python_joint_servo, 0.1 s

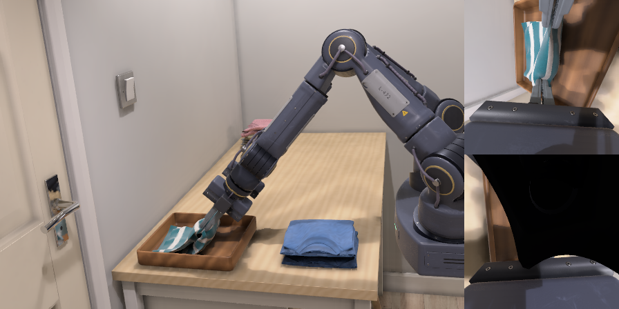R joints -31 58 -14 88 -40 -2 -37, 628 65 84, 60 37 -71, 76 0 65, 3. L joints -37 57 -50 98 -75 -13 0, 633 178 83, 65 0 -76, -76 0 -65, 2. Torso joints 481. Base. Camera 190 1355 634, 28 -92 -28, -96 -27 -8
right.servo_j([-0.543, 1.012, -0.247, 1.531, -0.696, -0.029, -0.648])
right.gripper.move(0.003)
left.servo_j([-0.640, 0.990, -0.865, 1.714, -1.302, -0.225, -0.006])
left.gripper.move(0.002)
torso.move(0.481)
base.move(0.000, 0.000, 0.000)

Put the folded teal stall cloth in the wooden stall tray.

right.servo_j([-0.507, 1.011, -0.195, 1.547, -0.703, 0.001, -0.651])
right.gripper.move(0.006)
left.servo_j([-0.615, 0.975, -0.824, 1.726, -1.465, -0.199, 0.127])
left.gripper.move(0.000)
